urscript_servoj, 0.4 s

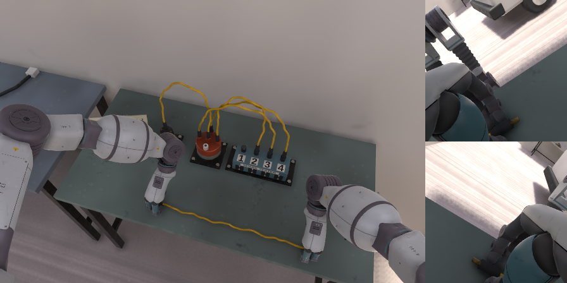R joints 91 49 -117 84 -71 87 31, 538 -380 21, -1 0 -100, -100 3 1, 20, tips 21 38 153, 34 78 154, 9 79 154. L joints 97 30 -126 85 -61 78 42, 552 179 20, 0 1 -100, 100 -3 0, 20, tips 21 -38 153, 34 -78 155, 9 -78 154. Torso joints 552. Camera 143 -172 1149, 53 17 -83, 29 -96 -2
servoj([1.5905, 0.8578, -2.0397, 1.4635, -1.2338, 1.5174, 0.5480]) # right
rq_move(212) # right
set_thumb([0.021, 0.038, 0.153]) # right
set_index([0.034, 0.078, 0.154]) # right
set_middle([0.009, 0.079, 0.154]) # right
servoj([1.6852, 0.5164, -2.1927, 1.4798, -1.0610, 1.3600, 0.7310]) # left
rq_move(212) # left
set_thumb([0.021, -0.038, 0.153]) # left
set_index([0.034, -0.078, 0.155]) # left
set_middle([0.009, -0.078, 0.154]) # left
set_torso([0.552])

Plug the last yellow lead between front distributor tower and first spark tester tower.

servoj([1.5960, 0.8631, -2.0389, 1.4687, -1.2351, 1.5200, 0.5487]) # right
set_index([0.034, 0.077, 0.154]) # right
servoj([1.6846, 0.5150, -2.1912, 1.4733, -1.0576, 1.3646, 0.7258]) # left
set_thumb([0.021, -0.037, 0.154]) # left
set_index([0.033, -0.078, 0.155]) # left
set_torso([0.551])
